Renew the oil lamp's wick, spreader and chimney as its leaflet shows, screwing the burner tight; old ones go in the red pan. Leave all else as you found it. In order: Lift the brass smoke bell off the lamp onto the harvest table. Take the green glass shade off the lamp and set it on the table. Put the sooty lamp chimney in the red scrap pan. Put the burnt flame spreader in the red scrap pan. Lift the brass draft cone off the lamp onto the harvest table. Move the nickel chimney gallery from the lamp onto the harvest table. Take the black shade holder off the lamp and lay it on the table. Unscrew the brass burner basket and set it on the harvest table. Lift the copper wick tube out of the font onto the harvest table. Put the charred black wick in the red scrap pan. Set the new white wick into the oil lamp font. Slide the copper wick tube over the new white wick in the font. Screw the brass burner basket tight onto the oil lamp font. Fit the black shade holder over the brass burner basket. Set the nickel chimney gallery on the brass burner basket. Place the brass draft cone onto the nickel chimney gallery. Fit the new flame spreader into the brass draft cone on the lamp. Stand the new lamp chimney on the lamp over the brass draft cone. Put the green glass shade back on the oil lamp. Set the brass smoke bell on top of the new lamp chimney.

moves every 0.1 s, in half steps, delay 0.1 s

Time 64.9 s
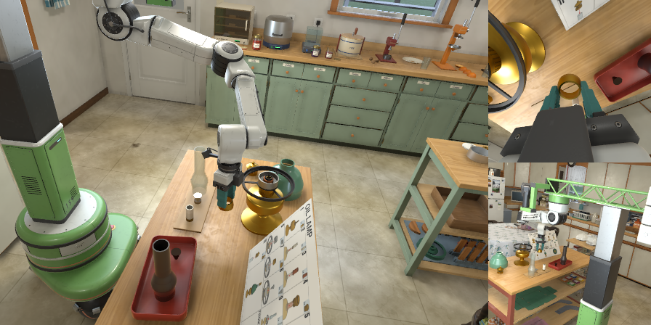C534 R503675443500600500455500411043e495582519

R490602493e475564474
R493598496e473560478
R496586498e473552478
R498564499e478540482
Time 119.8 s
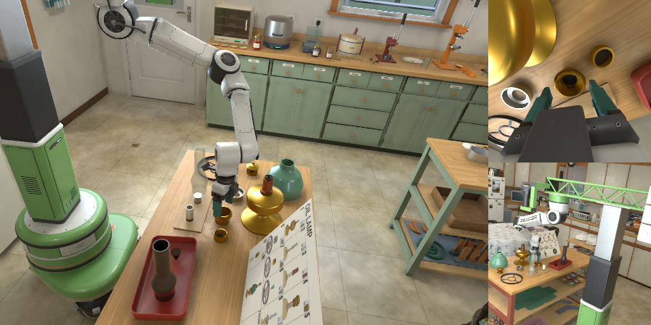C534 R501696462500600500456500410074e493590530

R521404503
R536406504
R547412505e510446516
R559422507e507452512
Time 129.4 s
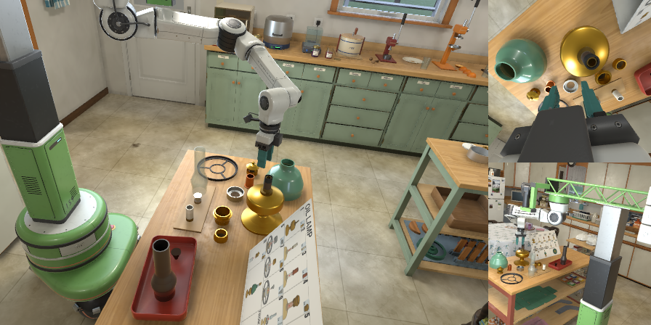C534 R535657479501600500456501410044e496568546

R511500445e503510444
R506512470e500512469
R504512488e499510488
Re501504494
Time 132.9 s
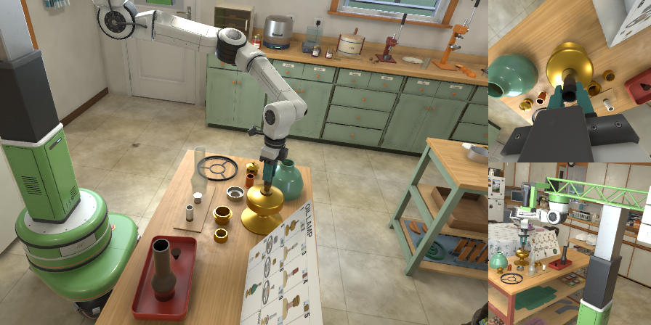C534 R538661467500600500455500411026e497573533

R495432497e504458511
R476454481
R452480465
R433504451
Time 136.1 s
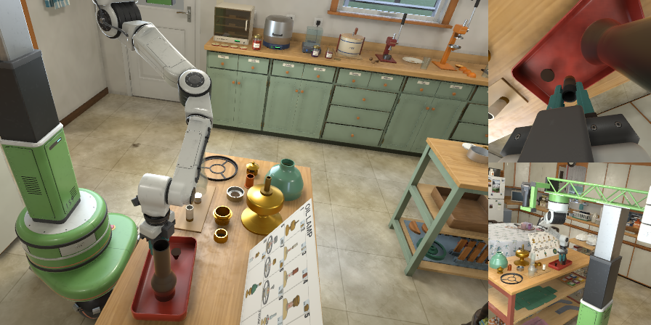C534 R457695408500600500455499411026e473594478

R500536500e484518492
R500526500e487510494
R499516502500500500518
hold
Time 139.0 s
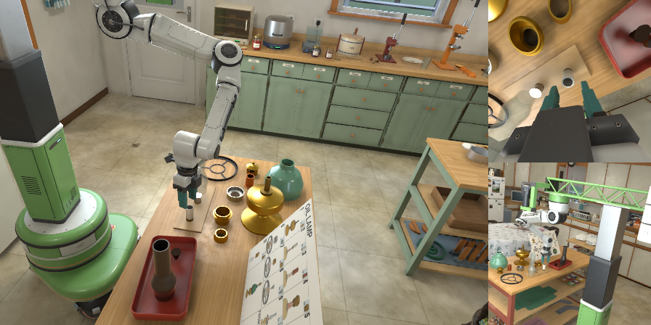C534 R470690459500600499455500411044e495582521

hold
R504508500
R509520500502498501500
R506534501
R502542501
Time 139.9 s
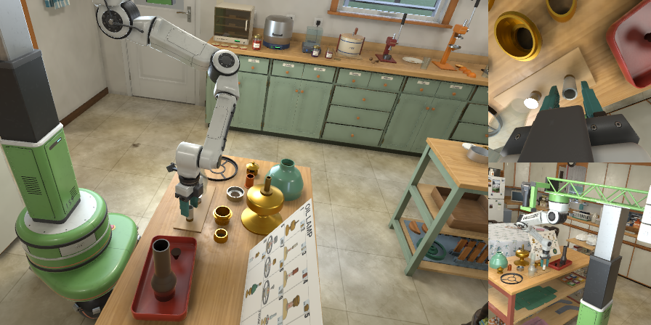C534 R472701459500600500456500410044e492590520

hold
R500500500500500500478
Re501494494
hold
hold
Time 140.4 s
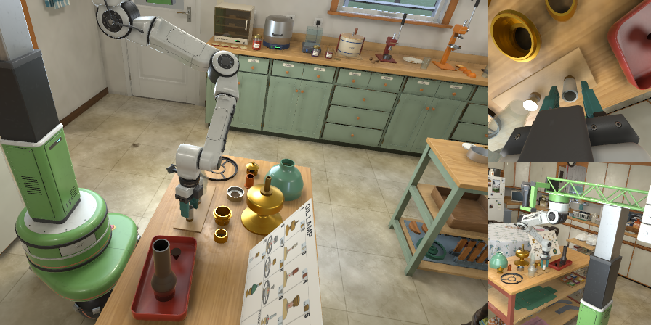C534 R472701459500600500456500410044e492590519

hold
hold
hold
hold
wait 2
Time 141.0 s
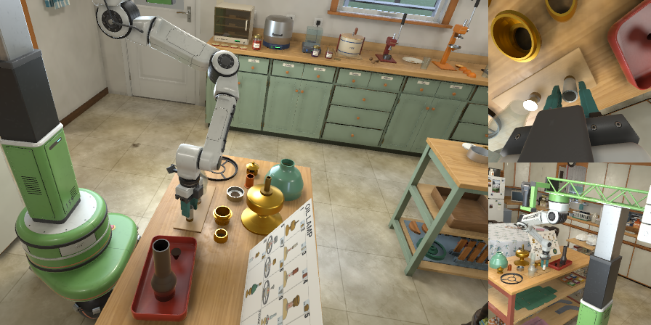C534 R472701459500600500456500410031e492590519

hold
hold
R500498500500500500494
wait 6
R500486500
R500466500
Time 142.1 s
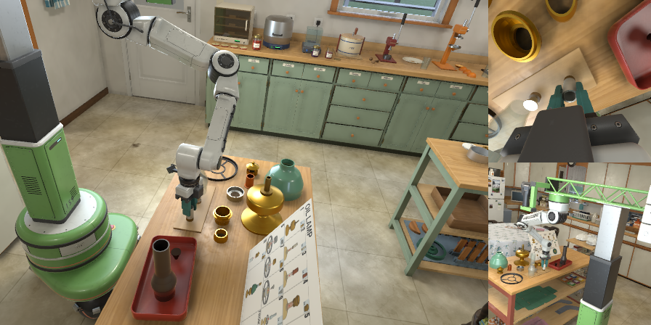C534 R472701459500600500456500410026e492589519

R504438500
R511418501e518440513
R525408503
R539410506
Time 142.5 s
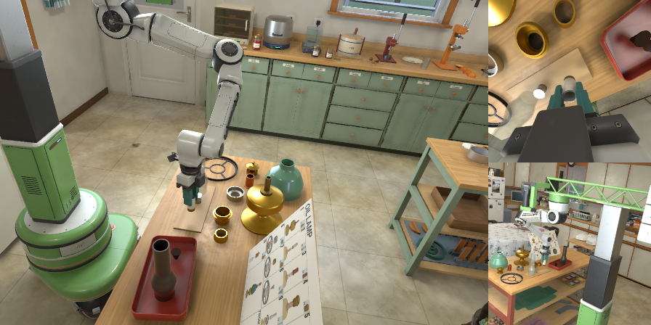C534 R474687459500600500456500410026e495581522

R555416507
R568424507e508442533
R579434508
R585442508
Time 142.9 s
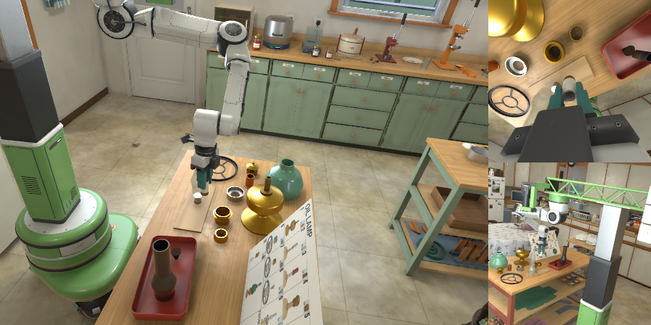C534 R486669461500600500456500410026e498568529

R589450510
R591454509e500480522
R593460510e499478515
R597462512
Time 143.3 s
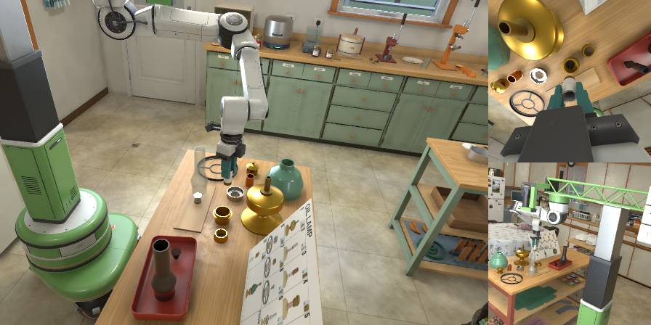C534 R506658463499600500456500410026e498562535

R597466512
R595470511
R591474509e502504487
R581484508e502502479
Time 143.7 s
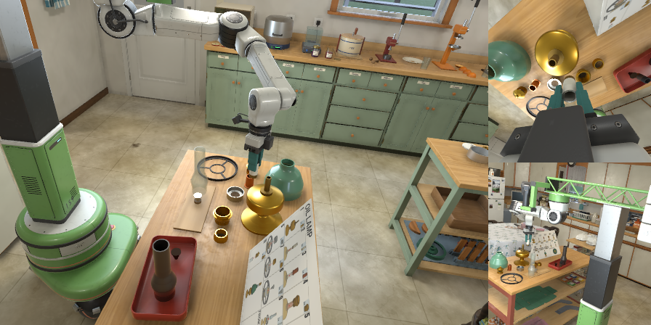C534 R529651466499600500456500410026e498562536

R557500506e502508479
R534510503e500512487
R513514502e502518492
hold
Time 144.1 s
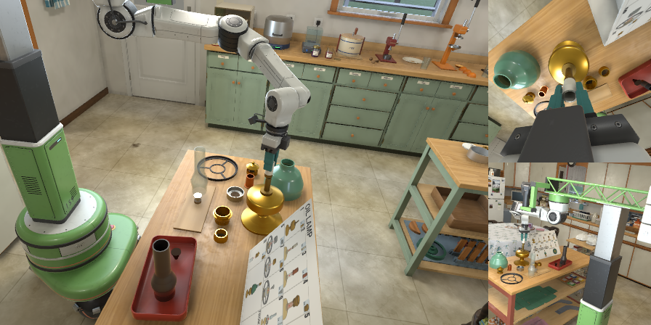C534 R538652467499600500456500410026e498564533

hold
hold
R500502500
R500504500501502498500
R498508499
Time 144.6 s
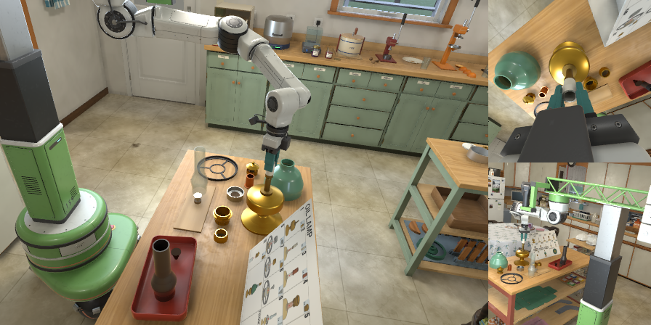C534 R538652467500600500456500410026e498564533

R498508499
R500510500
R500510500
hold
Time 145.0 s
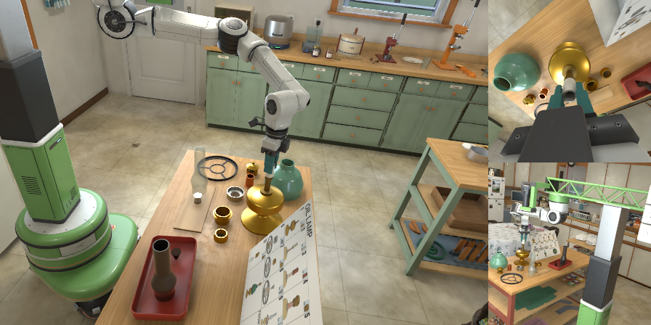C534 R538654466500600501455501411026e498566532

R499502502
hold
hold
hold
R498506499
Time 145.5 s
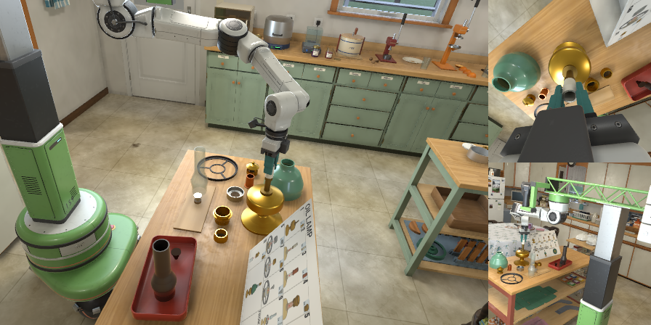C534 R538655467500600501455501411026e498566532

R498514499
R498526499499500502500
R500534500
R500540500
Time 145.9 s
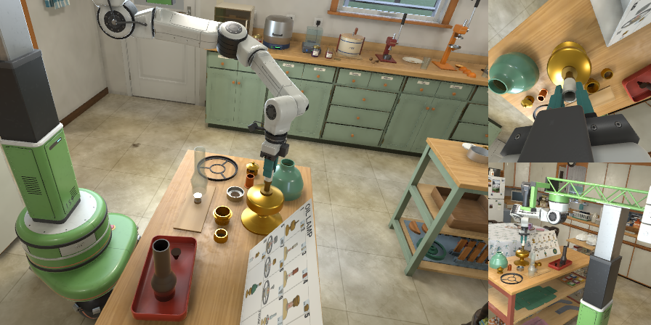C534 R537659467499600500455500411026e498569532

R500538500
R500528500
R500518500
R500508500
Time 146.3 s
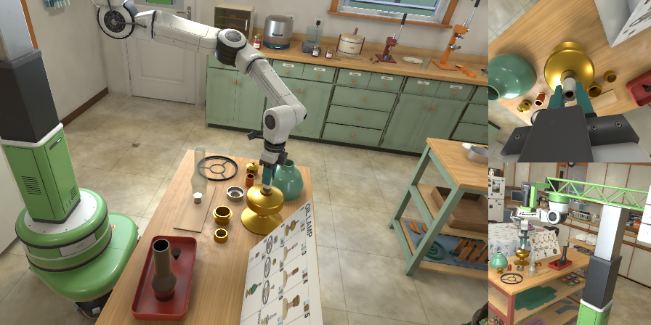C534 R538666467499600500455500411026e497574530

Re502494496
hold
hold
R498500499500498500518
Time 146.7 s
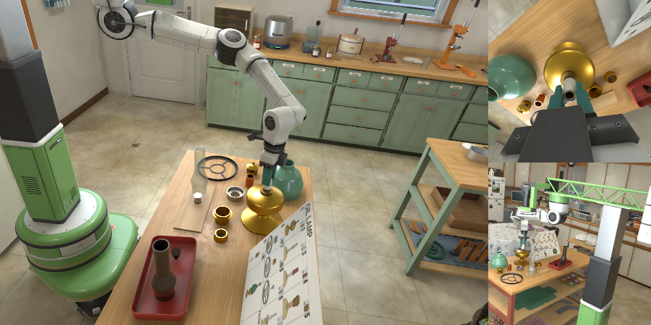C534 R538667467500600500455500411026e497574529

hold
R500500500500500500500
R500500500
hold
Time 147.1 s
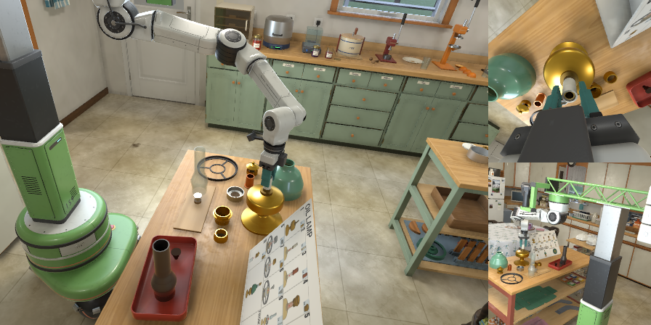C534 R537667466500600500455500410041e497574529

hold
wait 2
R500484500
R499464502500500500508
R499442506
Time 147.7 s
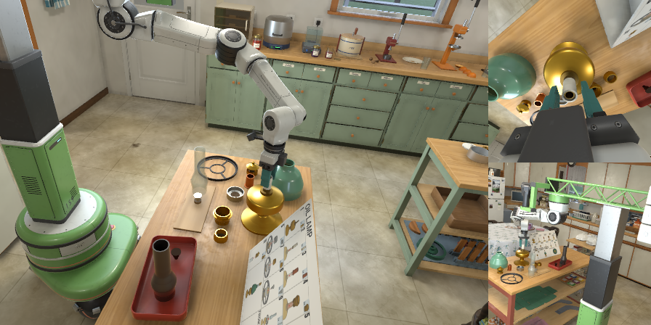C534 R537666466500600500455500410044e497573530

R495432515
R490452542e499456551
R484486568
R480522586
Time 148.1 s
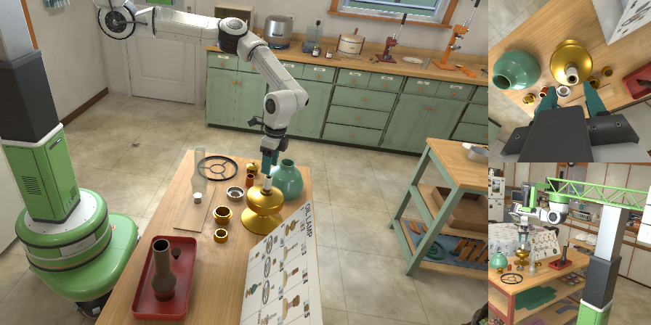C534 R536654471500600500455500410052e498565537

R478544590
R481552589e485518571
R480558586e483518563
R482562582e479524561
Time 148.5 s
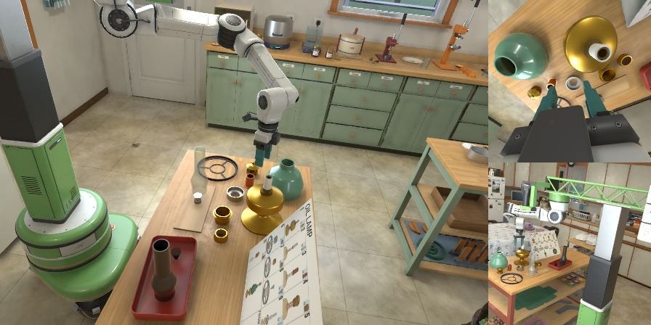C534 R532662490500600500455500410052e495567553

R481566580e477532556
R481574575500500500500e480538546
R484574568e480538537
R489578555e478548527
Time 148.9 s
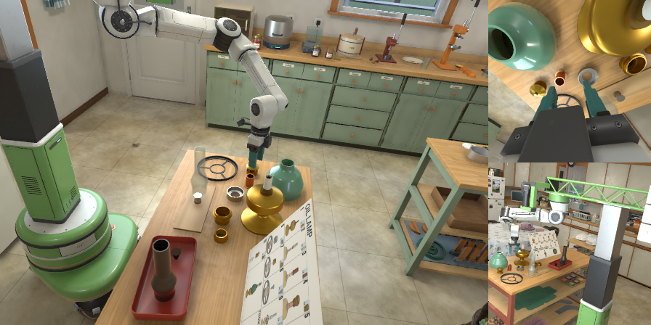C534 R528676507500600500455500411052e491573565

R491576540e482550514
R493562523e487540503
R496540512e495524496
R500518504e497512496
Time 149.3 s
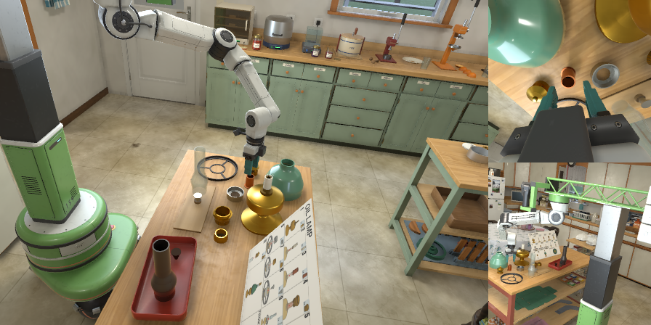C534 R526692516500600500455500411052e487583568

hold
R500498500
hold
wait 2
R500508500
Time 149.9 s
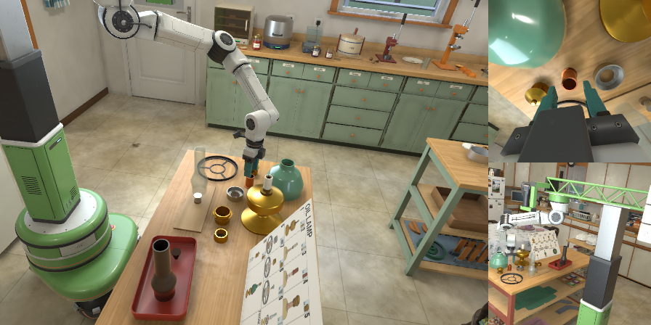C534 R526695517500600500455500410052e487585568

R500520500
R500534500
R500542500
R498536499e487538494
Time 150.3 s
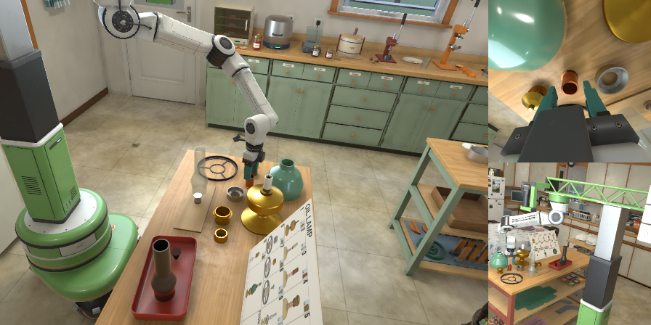C534 R526700517500600500455500410052e486588567

R500524500e490528497
Re493516501
R500504500
hold
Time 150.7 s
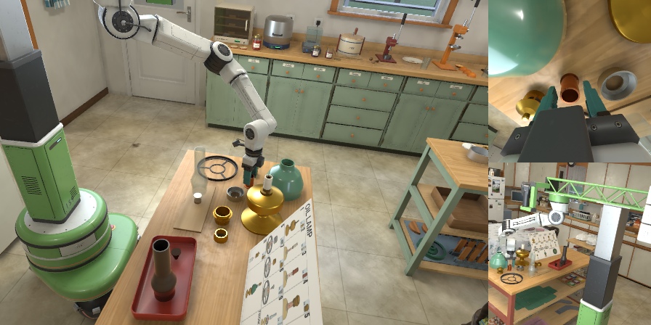C534 R526705517500600500455500411052e484594565

R500498500498500499477
hold
R500498500
hold
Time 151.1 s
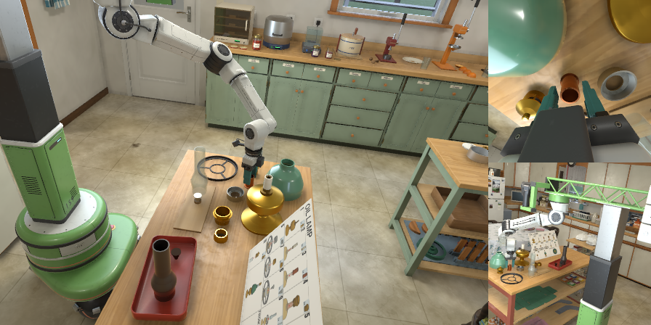C534 R526705517500600499455499411044e484595566

hold
hold
hold
R500500500500500500493
R500500500500500500504
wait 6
R500484500
R501464498
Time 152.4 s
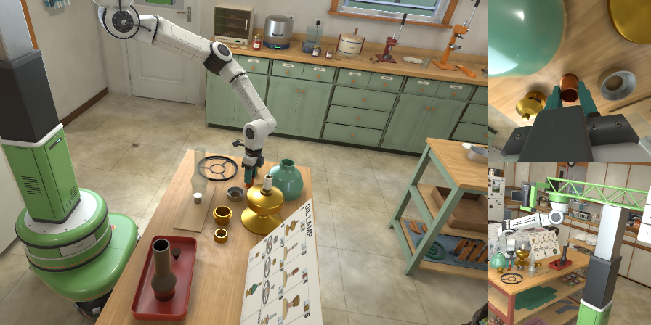C534 R526705517500600499455499411033e484595566

R502432492e513450515
R502410483e518434513
R505400471
R509402460
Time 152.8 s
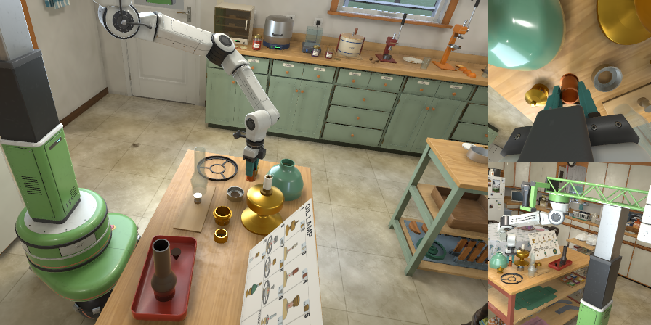C534 R527692515500600499455500410033e486585569

R510404447
R513410437e526446466
R517418430
R516422426
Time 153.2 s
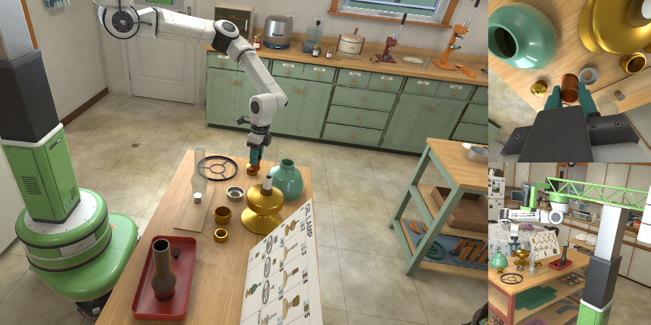C534 R529671504500600499455499410033e490573566

R516428421
R517432415e521470435
R519438411e520472427
R519446411e516480423
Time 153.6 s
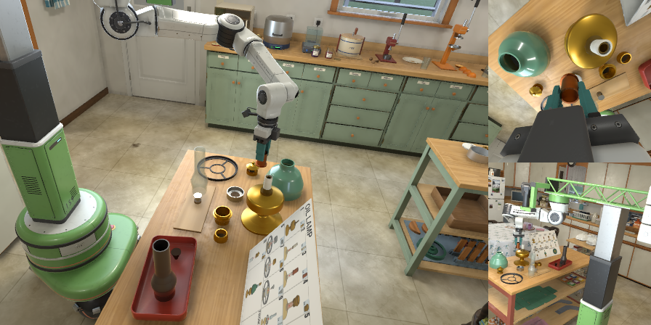C534 R533655487500600500455500411033e495566554

R519470416e511494423
R517494426
R508520453
R505524480
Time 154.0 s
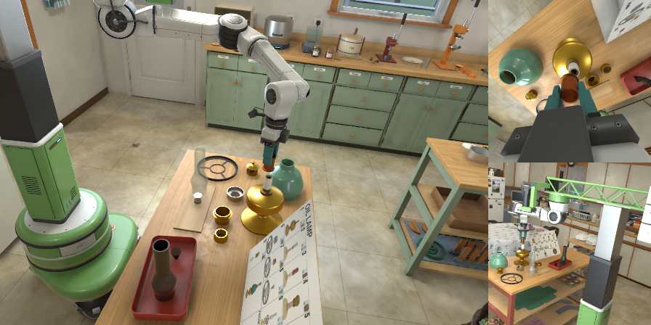C534 R537649469499600500455499411033e498564537

R502520496
hold
hold
hold
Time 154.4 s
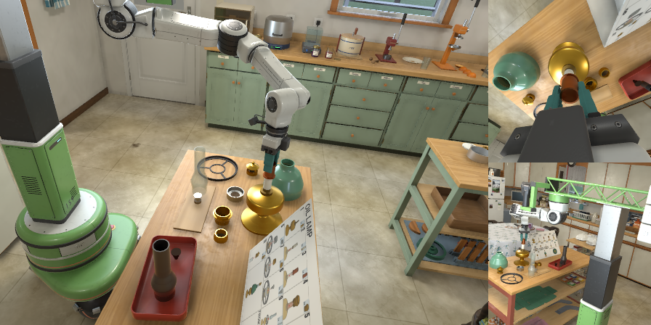C534 R537652466500600499455499411033e498567534

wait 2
R500502500
R500506500
R500508500
R499508502
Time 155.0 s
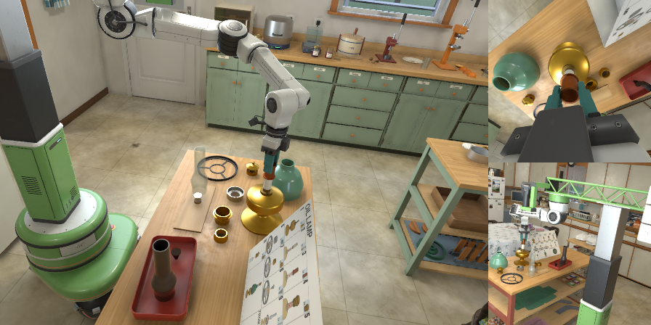C534 R538653466500600499455499411033e498568534

R499510502
R500510500
R498508499
R498510499
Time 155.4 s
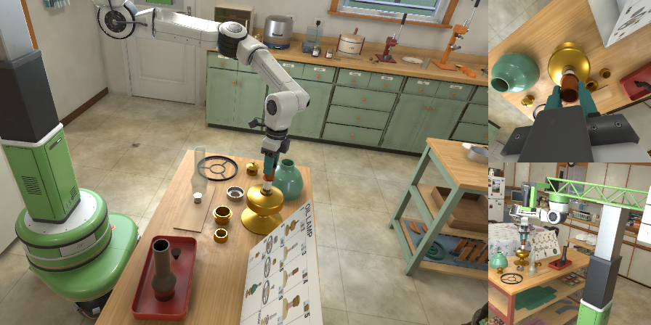C534 R538655467500600499455499411033e498569534

R500500500
hold
hold
R498498499
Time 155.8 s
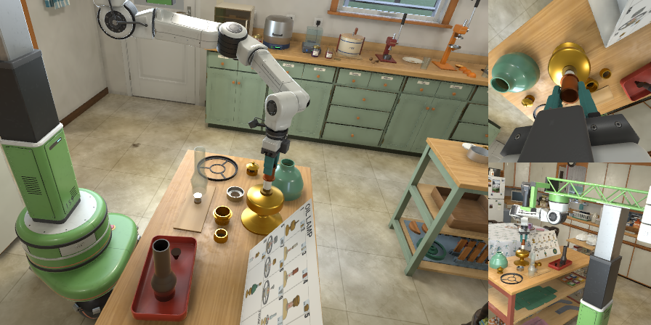C534 R538655467500600499455499411033e498569534

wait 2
R497494501
R499492502
R500494500
hold
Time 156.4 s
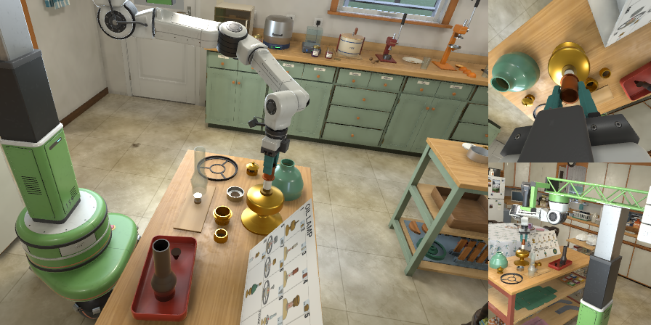C534 R537654467500600499455499411033e498569534

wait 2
R500500500
R499504502
R499508502
R500510500
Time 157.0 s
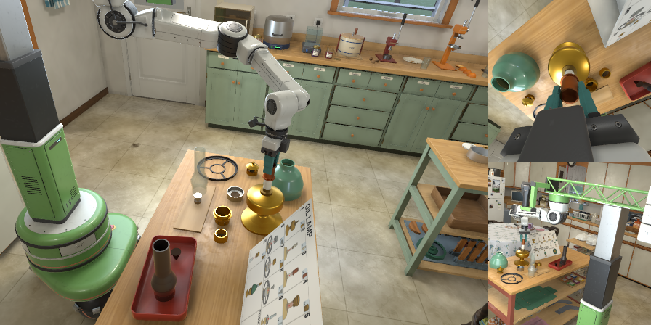C534 R538654467500600499455499411033e498569534

R500508500
R500504500500502500500
hold
hold
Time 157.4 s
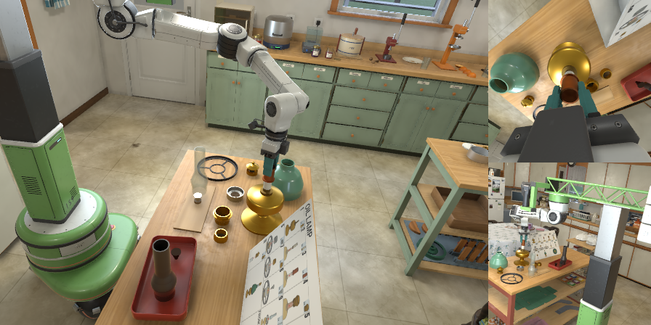C534 R538656467500600499455499411033e497570534

R498504499
R498512499
R498526499500498500500
R500536500
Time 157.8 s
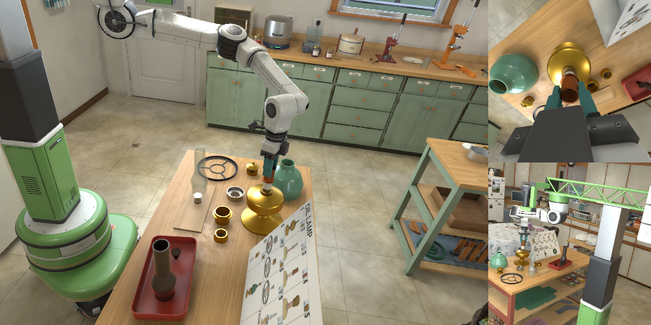C534 R537658467500600499455499411033e497571534

R500540500
R500538500
R500528500
R500518500e498504495
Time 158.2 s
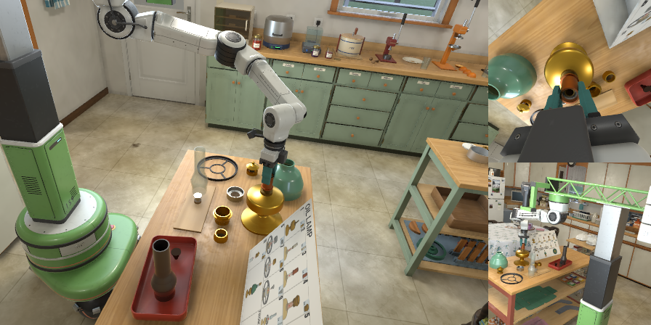C534 R538666467500600499455499410033e496577532

hold
hold
hold
R500500500500500500519
hold
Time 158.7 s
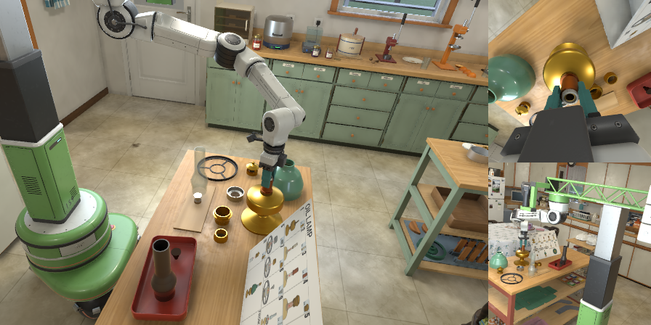C534 R538668467500600499455499411033e496577531

hold
hold
hold
hold
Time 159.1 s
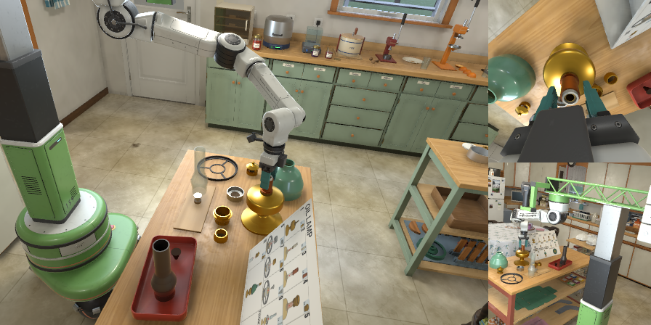C534 R538668467500600499455499411052e496578531

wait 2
R497484501
R497466501500500500522
R498440499
R494424499
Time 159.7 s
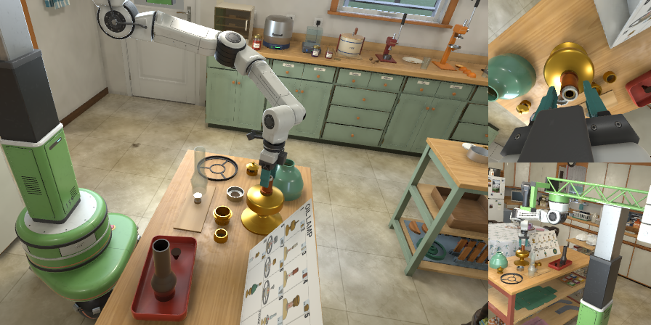C534 R537665467500600499455499411052e497576532

R472436497e506454521
R449466495e502466523
R428506492e500490518
R418536491e499506506
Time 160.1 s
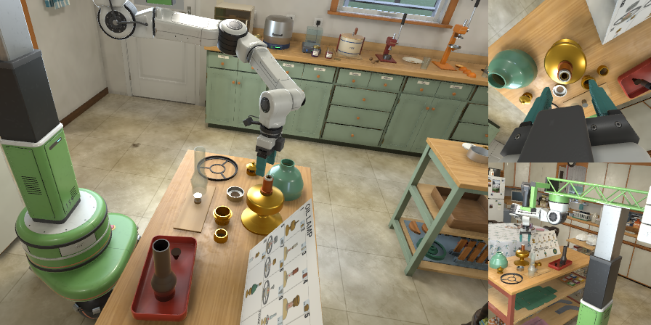C534 R532653466500600499455499411074e498567537

R416554490e498520499
R422564491e497526496
R430574492
R438578494
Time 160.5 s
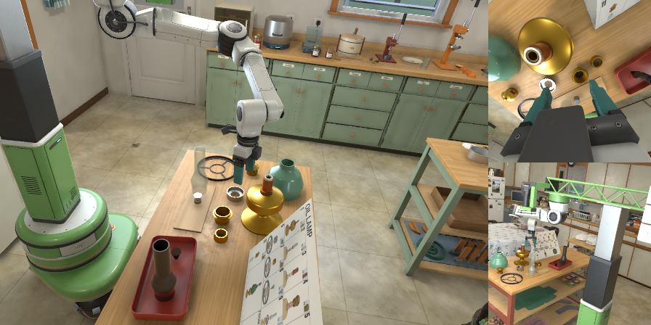C534 R514664464500600499455499411074e497570537

R449586495
R460590496e490554475
R473588496e488550474
R483580498
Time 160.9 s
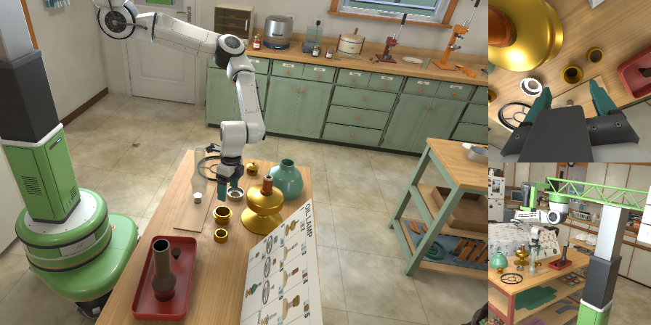C534 R503682463500600499455499411074e495581534

R491560500
R497538501
R500518500
hold
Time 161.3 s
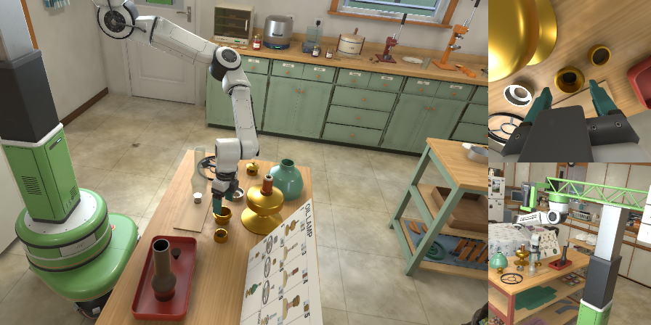C534 R501696463500600499455499410074e493590531

hold
hold
hold
R500504500
R500512500
